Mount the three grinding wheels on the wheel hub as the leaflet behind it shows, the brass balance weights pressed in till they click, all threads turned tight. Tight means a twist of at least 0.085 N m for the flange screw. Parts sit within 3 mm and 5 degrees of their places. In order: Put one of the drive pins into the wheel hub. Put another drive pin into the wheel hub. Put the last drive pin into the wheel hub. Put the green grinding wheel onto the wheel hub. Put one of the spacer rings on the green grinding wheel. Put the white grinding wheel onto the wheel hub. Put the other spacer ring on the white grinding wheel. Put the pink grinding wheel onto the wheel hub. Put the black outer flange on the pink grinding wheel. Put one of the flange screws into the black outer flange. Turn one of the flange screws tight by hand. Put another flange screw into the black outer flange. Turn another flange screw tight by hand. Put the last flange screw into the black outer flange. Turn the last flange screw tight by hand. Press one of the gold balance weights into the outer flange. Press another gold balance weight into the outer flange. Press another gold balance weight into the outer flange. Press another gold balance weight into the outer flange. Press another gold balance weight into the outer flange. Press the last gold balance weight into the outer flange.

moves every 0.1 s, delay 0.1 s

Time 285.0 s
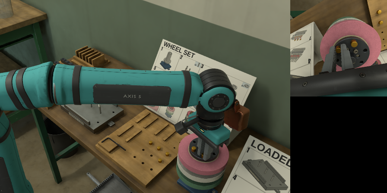C538 R543662385502600498442502581012

R500497499
R500496499
hold
hold
R499498499500500500500
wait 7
R499499499500500500510
R499499499500500500506
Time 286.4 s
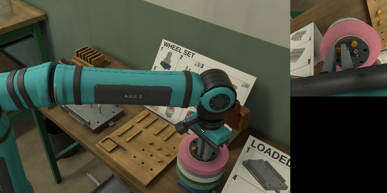C538 R543662385501600498442502581012

hold
R498497500
R499495500499500499500
R499490500
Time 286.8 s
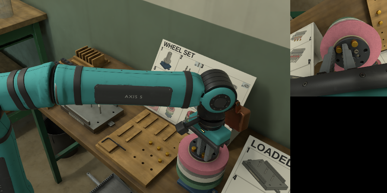C538 R543662385501600498442502581018

R499483501
R492479509
R483479520501500500506
R471485535
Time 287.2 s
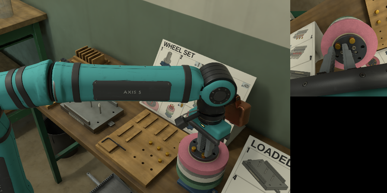C538 R543657386501600498442503581018

R462494548501501500500
R456505557501502500500
R454515561
R455526559501503501500
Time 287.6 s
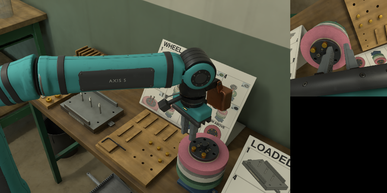C538 R531656401501600498443502582024

R457537555501503501500
R463548547501503501500
R469559539
R477566529502502500500
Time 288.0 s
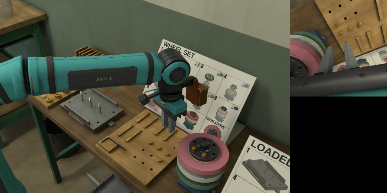C538 R519668418501600498445502584024

R484570519502502500500
R490563511
R494550505
R497532502
